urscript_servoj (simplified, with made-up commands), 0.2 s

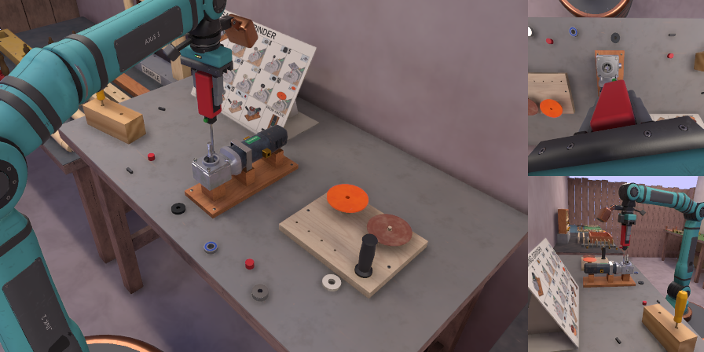R joints -50 -5 93 0 92 6, 409 418 276, 0 0 -100, -70 71 0, 42. Base. Camera 341 -538 810, 16 76 -63, 98 -20 0
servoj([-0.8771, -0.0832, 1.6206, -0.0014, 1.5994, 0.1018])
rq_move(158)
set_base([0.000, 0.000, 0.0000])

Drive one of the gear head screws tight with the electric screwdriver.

servoj([-0.8783, -0.0809, 1.6168, -0.0031, 1.6057, 0.0589])
rq_move(183)
